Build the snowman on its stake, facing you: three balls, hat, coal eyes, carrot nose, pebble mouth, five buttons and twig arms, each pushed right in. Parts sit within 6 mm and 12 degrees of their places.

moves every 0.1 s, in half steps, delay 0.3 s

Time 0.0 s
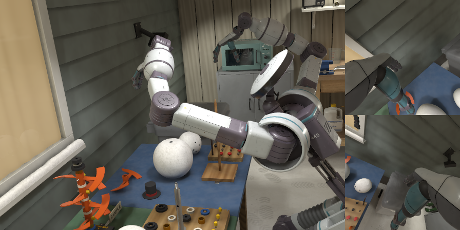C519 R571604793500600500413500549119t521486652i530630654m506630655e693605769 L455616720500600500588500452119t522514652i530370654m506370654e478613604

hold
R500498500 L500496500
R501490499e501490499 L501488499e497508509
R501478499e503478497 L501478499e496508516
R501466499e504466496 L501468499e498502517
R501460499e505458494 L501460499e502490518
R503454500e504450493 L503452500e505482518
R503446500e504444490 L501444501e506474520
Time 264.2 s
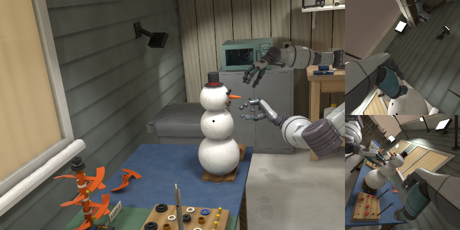C519 R605641784446583483445450433078t521509653i530607654m506607654e756627815 L577660701403519515510588454009t521463653i524421655m508446593e625645567

L523546577482508464500e486502558
L519546576482506464500e488500563
L512544575481506465500e488494565
L503548572482508464500e488490563
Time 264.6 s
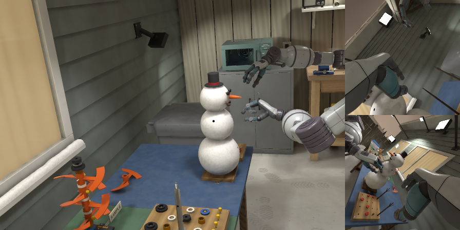C519 R605641784446583483445450433078t521509653i530607654m506607654e756627815 L583671716411544515528577442009t521463653i524421655m508446593e623647579

L495548569482508464500e486486561
L484546567483506465500e485480563
L472546564483506465500e483474564
L461548562482508464500e483470564
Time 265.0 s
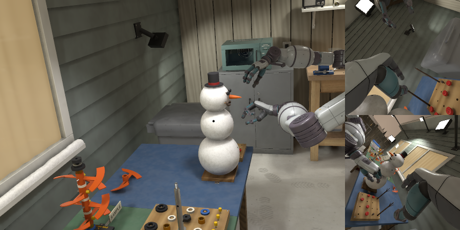C519 R605641784446583483445450433078t521509653i530607654m506607654e756627814 L585682731425565511542560432009t521463653i524421655m508446593e621645592

L451546561482508464500e486466567
L442544558482506464500e488462571
L435544557483506465500e491460579
L431548556483506465500e495462586
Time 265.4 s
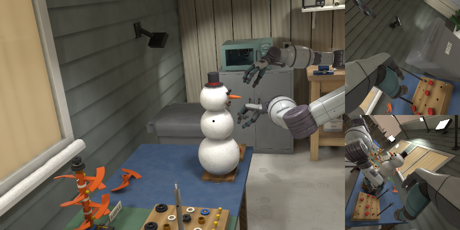C519 R605641784446583483445450433078t521509653i530607654m506607654e756627815 L579692743443582504551539423009t521463653i524421655m508446593e618640606

L429548557483506465500
L432548554485506466500
L436550550485506469500
L453548535491504478500
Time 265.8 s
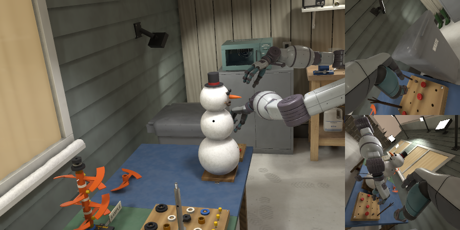C519 R605641784446583483445450433078t521509653i530607654m506607654e756627815 L566702754465593495555516418009t521463653i524421655m508446593e617632624

L474546519497502489500
L490542502
L494530497500500500500
L494514497
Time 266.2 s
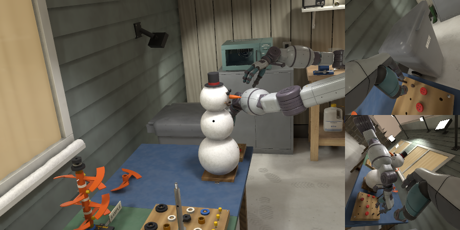C519 R605641784446583483445450433078t521509653i530607654m506607654e756627815 L558712762481597488554501416009t521463653i524421655m508446593e623631642

L497510500
hold
hold
hold
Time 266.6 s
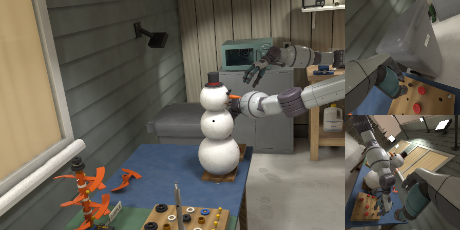C519 R605641783446583483445450433078t521509653i530607654m506607654e756627814 L557716762481597488554500416009t521463653i524421655m508446593e624633644

hold
hold
L503520500
L506538500499502499500e509510511
L506548500
